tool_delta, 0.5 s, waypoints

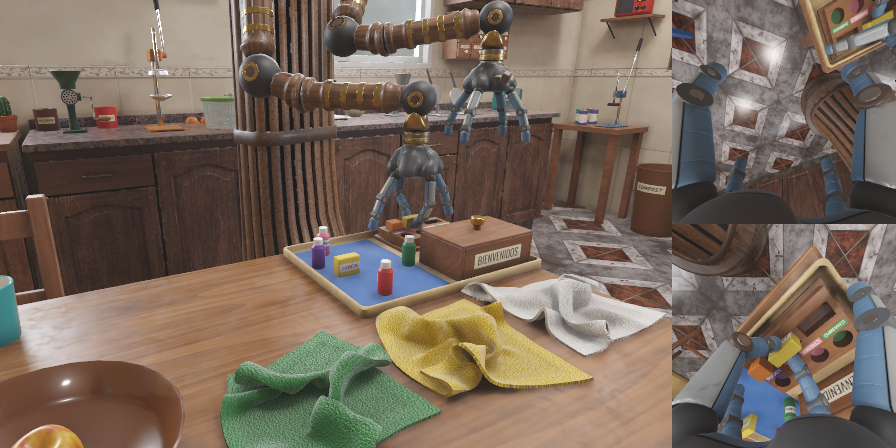R 188 332 1095, 0 100 0, 49 0 -87, 17, tips 0 -18 178, 117 0 177, 0 19 178, -116 0 177. L 400 146 1264, 0 100 0, -68 0 -73, 195, tips 0 110 179, 110 0 179, 0 -110 179, -110 0 179. Base. Camera 389, 0 30 95, 100 0 0

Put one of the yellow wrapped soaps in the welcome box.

R499501503500500500485t500503498i500500500m500496498r500500500 L500500500500500500500
